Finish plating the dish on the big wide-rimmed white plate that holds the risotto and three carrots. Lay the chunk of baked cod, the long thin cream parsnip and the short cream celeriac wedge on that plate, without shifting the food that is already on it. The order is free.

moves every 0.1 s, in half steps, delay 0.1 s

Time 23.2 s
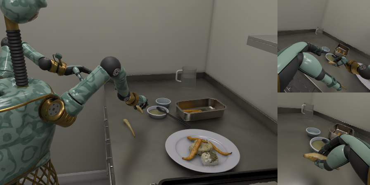C522 R501629518492584554592486536016t513525604i518551605m503554605e473557451 L442588509581544462459498409081t513510603i518411604m503411605e348554523

R543498426498538496500
R543498426498538496500
R545500426498540496500
R545500426496540496500
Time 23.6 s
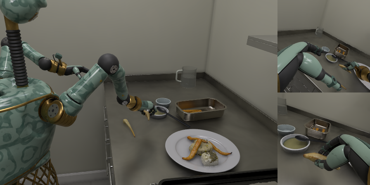C522 R511628502510584554598484508016t513525604i518551605m503554605e472553446 L442588509581545462459498409081t513510603i518411604m503411605e348554523

R543500428496538496500
R543500428498538496500
R545502428498538496500
R545504428498538496500
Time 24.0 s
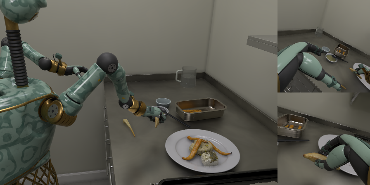C522 R522629486527584548596481479016t513525604i518551605m503554605e472552444 L442588509581545462459498409081t513510603i518411604m503411605e348554523

R543506428498540496500
R543508428498540496500
R543512428498538496500
R543516428498530496500
